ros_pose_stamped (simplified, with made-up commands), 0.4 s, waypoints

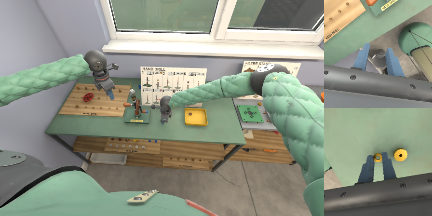R 670 156 32, -2 11 -99, 98 20 0, 18. L 570 426 337, 0 0 -100, -56 -83 0, 34. Base. Camera 137 27 897, 59 15 -79, 25 -97 0
right_pose: {position: {x: 0.6704, y: 0.1564, z: 0.0316}, orientation: {x: -0.632, y: -0.773, z: -0.036, w: 0.042}}
right_gripper: {position: 0.0179}
left_pose: {position: {x: 0.5695, y: 0.4262, z: 0.3365}, orientation: {x: -0.956, y: 0.293, z: 0.000, w: 0.000}}
left_gripper: {position: 0.0341}
base: {forward: 0.0000, left: 0.0000, turn_left: 0.000}

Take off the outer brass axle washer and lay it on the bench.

right_pose: {position: {x: 0.6695, y: 0.1520, z: 0.0136}, orientation: {x: -0.634, y: -0.774, z: -0.003, w: 0.001}}
right_gripper: {position: 0.0135}
left_pose: {position: {x: 0.5697, y: 0.4254, z: 0.3366}, orientation: {x: -0.956, y: 0.293, z: 0.000, w: 0.001}}
base: {forward: 0.0000, left: 0.0001, turn_left: 0.000}
